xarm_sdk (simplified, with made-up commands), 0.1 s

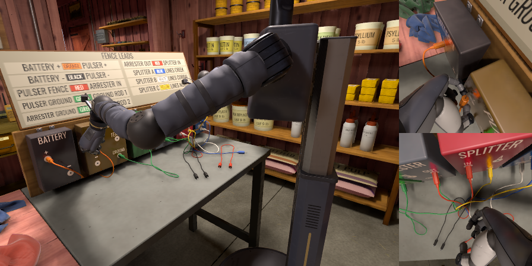R 407 -189 194, -27 83 -48, 29 -41 -87, 16, tips 17 25 106, 17 69 108, 7 43 74, -10 41 66, -22 39 59. L 698 186 139, 27 -63 -73, -43 -75 49, 0, tips 19 -35 106, 22 -54 107, 7 -45 62, -10 -44 56, -22 -42 51. Base. Camera 15 823 471, 34 -89 -31, -94 -35 -2
right.set_servo_cartesian([407.1, -189.2, 193.9, -119.2, -7.4, 22.1])
right.set_gripper_position(146)
right.move_thumb(16.6, 24.7, 106.3)
right.move_index(17.0, 69.3, 107.5)
right.move_middle(6.5, 43.0, 74.4)
right.move_ring(-9.6, 40.6, 66.4)
right.move_little(-21.5, 39.4, 59.1)
left.set_servo_cartesian([698.2, 185.9, 138.6, 145.9, -28.4, -12.1])
left.set_gripper_position(3)
left.move_thumb(19.2, -34.6, 105.8)
left.move_index(22.3, -54.5, 106.8)
left.move_middle(6.6, -45.5, 62.0)
left.move_ring(-10.2, -43.6, 55.7)
left.move_little(-22.4, -42.2, 50.8)
base.move(0.0, 0.0, 0.0)

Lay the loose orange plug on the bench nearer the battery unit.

right.set_servo_cartesian([407.4, -189.3, 193.7, -119.2, -7.4, 22.1])
right.set_gripper_position(151)
right.move_thumb(16.7, 24.7, 106.2)
right.move_index(17.3, 69.8, 107.5)
right.move_middle(6.5, 43.3, 74.0)
right.move_ring(-9.6, 40.5, 65.8)
right.move_little(-21.1, 39.3, 58.9)
left.set_servo_cartesian([700.1, 184.4, 140.6, 145.5, -29.4, -13.9])
left.set_gripper_position(1)
left.move_thumb(21.2, -48.6, 99.8)
left.move_index(21.3, -41.5, 98.8)
left.move_middle(6.6, -45.5, 62.3)
left.move_ring(-10.3, -43.7, 55.6)
left.move_little(-22.1, -42.2, 51.0)
